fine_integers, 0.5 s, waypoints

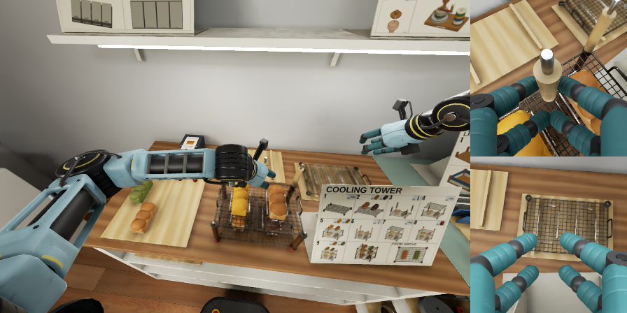R 562 -384 1189, 53 4 -85, 8 -100 1, 20, tips 18 -18 131, 19 18 131, -19 18 131, -19 -18 131. L 469 -41 1115, 54 -35 -77, -55 -83 0, 14, tips 19 15 131, 19 -16 131, -19 -5 128, -19 7 128. Base. Head 6 44. Camera 136 7 1515, 71 8 -70, 10 -99 0
56169,-38357,118920,-30030,-1208,-8557,1997,1841,-1809,13114,1857,1808,13106,-1857,1810,13084,-1857,-1811,13119,46945,-4095,111546,26629,-8036,9693,1408,1881,1455,13061,1857,-1573,13112,-1857,-456,12789,-1857,739,12817,0,0,0,1049,7663

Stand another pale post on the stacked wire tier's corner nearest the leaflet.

56167,-38369,118916,-30029,-1216,-8559,2030,1838,-1774,13113,1857,1837,13115,-1857,1817,13079,-1857,-1781,13118,36227,-15458,113114,25841,-9324,9467,45,1881,453,12664,1857,132,12411,-1857,257,12460,-1857,25,12503,-18,-4,-3,1037,7664
